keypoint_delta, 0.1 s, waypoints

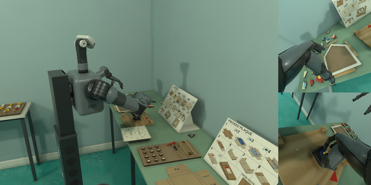R -36 796 1681, 1 100 0, -69 0 73, 8, tips 17 28 108, 25 62 109, 6 44 65, -13 42 58. L -236 616 1964, 1 100 -1, -91 0 -41, 96, tips 17 13 122, 29 -106 123, 6 -107 125, -18 -107 121. Base. Camera 830, -1 32 95, 100 2 0

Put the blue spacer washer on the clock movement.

R500505500494500506506500494t501503499i500496499m500500500r500499500 L500499499500501500500501501 B500500501
